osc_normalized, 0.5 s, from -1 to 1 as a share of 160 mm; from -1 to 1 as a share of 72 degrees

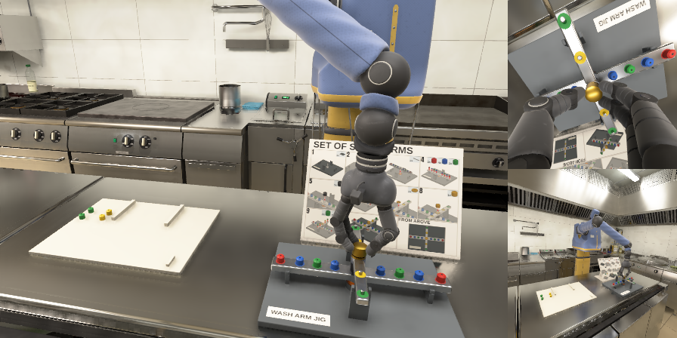R 861 -82 132, 0 0 -100, -46 -89 0, 22, tips 0 -23 176, 15 20 178, -15 22 178. Base. Camera 1562 -193 565, -92 -17 -36, -18 98 0

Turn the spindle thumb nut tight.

[0.001, -0.010, -0.003, -0.003, 0.002, -0.778, 0.91, 0.000, 0.000, 0.000, 0.000, 0.000, 0.000, 0.000, 0.000, 0.000, 0.000, 0.000, 0.000]
